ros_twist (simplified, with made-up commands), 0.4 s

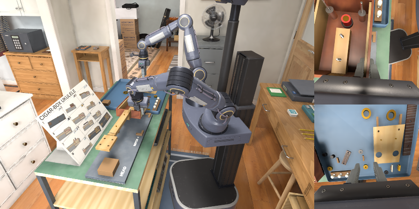R 389 -374 1028, 0 0 -100, -34 -94 0, 35. L 443 14 955, -13 -34 -93, -93 36 0, 12. Base. Camera 480 1031 1606, -11 -85 -51, -99 14 -2

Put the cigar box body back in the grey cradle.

right_twist: {linear: {x: 0.000, y: 0.000, z: 0.000}, angular: {x: 0.00, y: 0.00, z: 0.00}}
right_gripper: {position: 0.035}
left_twist: {linear: {x: 0.018, y: 0.111, z: -0.033}, angular: {x: -0.18, y: 0.08, z: 0.02}}
left_gripper: {position: 0.000}
cmd_vel: {linear: {x: 0.000, y: 0.000}, angular: {z: 0.000}}
